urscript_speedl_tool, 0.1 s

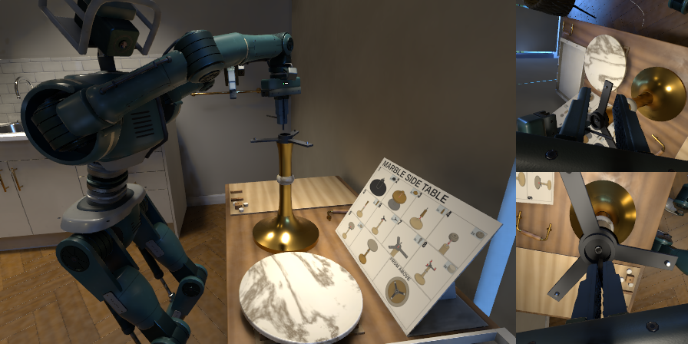R 68 157 865, 2 100 -2, -87 1 -50, 5. L -84 75 947, 8 70 -71, -6 71 70, 26. Base. Camera 559, -1 35 94, 100 4 0

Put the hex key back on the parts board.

speedl(in_tool([-0.038, 0.017, -0.018, 0.01, 0.02, -1.78]), a=5) # right
rq_move(255) # right
speedl(in_tool([0.000, 0.000, 0.000, 0.00, 0.00, 0.00]), a=5) # left
rq_move(195) # left
set_base([0.000, 0.000, 0.00])
